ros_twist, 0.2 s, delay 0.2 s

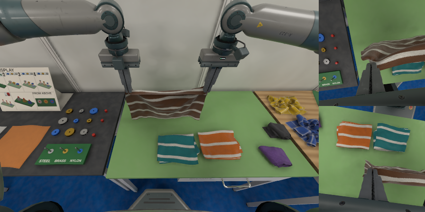R 538 -209 1129, 0 0 -100, -1 100 0, 3. L 535 135 1130, 1 0 -100, 0 -100 0, 3. Base. Head 0 48. Camera 134 -1 1466, 67 0 -75, 0 -100 0

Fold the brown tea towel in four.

right_twist: {linear: {x: -0.061, y: -0.003, z: -0.071}, angular: {x: 0.00, y: 0.00, z: 0.00}}
right_gripper: {position: 0.000}
left_twist: {linear: {x: -0.060, y: -0.002, z: -0.070}, angular: {x: 0.00, y: 0.00, z: 0.00}}
left_gripper: {position: 0.000}
cmd_vel: {linear: {x: 0.000, y: 0.000}, angular: {z: 0.00}}
head: {pan: 0.00, tilt: 0.00}
